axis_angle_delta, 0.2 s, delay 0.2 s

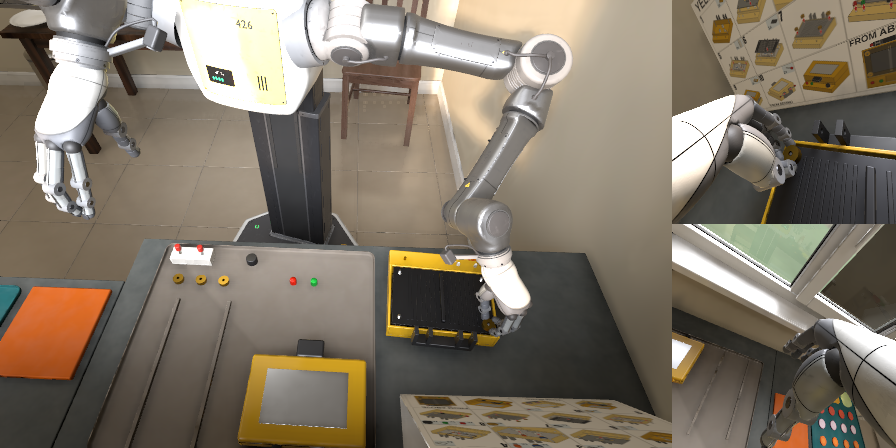R 561 38 442, 0 0 -100, 100 0 0, 104, tips 9 -10 133, 25 112 135, 7 113 135, -11 113 131. L 400 656 66, 0 0 -100, -62 -78 0, 8, tips 17 -38 133, 28 -69 136, 6 -56 132, -11 -46 60. Base. Camera 856 467 836, -61 -20 -77, -30 95 0

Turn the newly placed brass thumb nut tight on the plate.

right position: 0.0 0.0 0.0
left position: 0.0 -0.1 0.0; rotation: -0.17 0.56 -0.81 0.3; gripper: 0.8; thumb: 0.0 0.1 0.0; index: -0.1 0.0 0.0; middle: 0.0 -0.1 0.0; ring: 0.0 0.0 0.0
base: 0.0 0.0 0.0
